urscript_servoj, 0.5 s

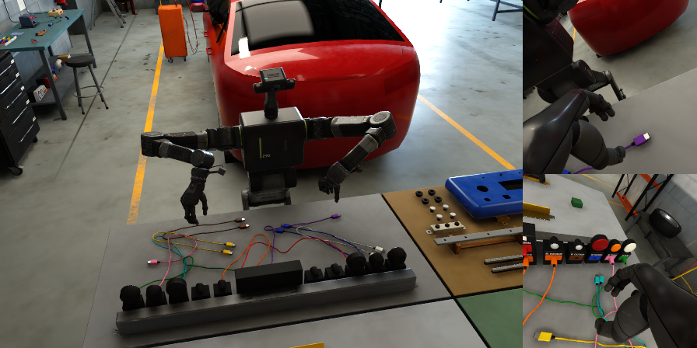R joints 131 74 -117 122 -112 85 -91, 440 -372 218, 9 10 -99, 77 -64 0, 44, tips 16 17 124, 24 77 125, 6 76 125, -10 40 66, -21 39 60. L joints 118 41 -124 110 -45 91 66, 302 208 133, -2 14 -99, 99 14 0, 50, tips 15 -14 124, 23 -79 125, 6 -80 125, -10 -40 66, -22 -39 60. Torso joints 303. Base. Camera 1665 -300 1191, -83 12 -55, 16 99 -3
servoj([2.2897, 1.2831, -2.0347, 2.1295, -1.9561, 1.4859, -1.5863]) # right
rq_move(137) # right
set_thumb([0.016, 0.017, 0.124]) # right
set_index([0.024, 0.077, 0.125]) # right
set_middle([0.006, 0.076, 0.125]) # right
set_ring([-0.010, 0.040, 0.066]) # right
set_little([-0.021, 0.039, 0.060]) # right
servoj([2.0593, 0.7233, -2.1562, 1.9286, -0.7827, 1.5932, 1.1478]) # left
rq_move(122) # left
set_thumb([0.015, -0.014, 0.124]) # left
set_index([0.023, -0.079, 0.125]) # left
set_middle([0.006, -0.080, 0.125]) # left
set_ring([-0.010, -0.040, 0.066]) # left
set_little([-0.022, -0.039, 0.060]) # left
set_torso([0.303])
set_base([0.000, 0.000, 0.0000])

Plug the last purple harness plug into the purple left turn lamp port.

servoj([2.2877, 1.2904, -2.0370, 2.1247, -1.9590, 1.4800, -1.5953]) # right
set_thumb([0.015, 0.017, 0.124]) # right
set_index([0.024, 0.076, 0.125]) # right
set_middle([0.006, 0.077, 0.125]) # right
set_ring([-0.010, 0.041, 0.066]) # right
set_little([-0.021, 0.039, 0.059]) # right
servoj([2.0585, 0.7134, -2.1532, 1.9256, -0.7781, 1.5907, 1.1531]) # left
rq_move(121) # left
set_little([-0.021, -0.039, 0.060]) # left
set_base([0.000, 0.002, 0.0014])
